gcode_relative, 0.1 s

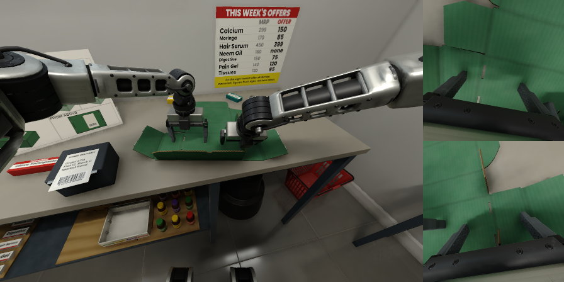R 497 -98 26, 52 0 -85, 0 -100 0, 110. L 523 85 15, 1 0 -100, -2 -100 0, 110. Base. Head 0 42. Camera 121 0 364, 74 0 -67, 0 -100 0

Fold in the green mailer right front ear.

T1 G91 G1 X3.9 Y0.0 Z-3.3 A0.1 B0.8 C0.0 S110.0
T2 G91 G1 X0.2 Y0.1 Z1.5 A0.0 B0.0 C0.0 S109.9
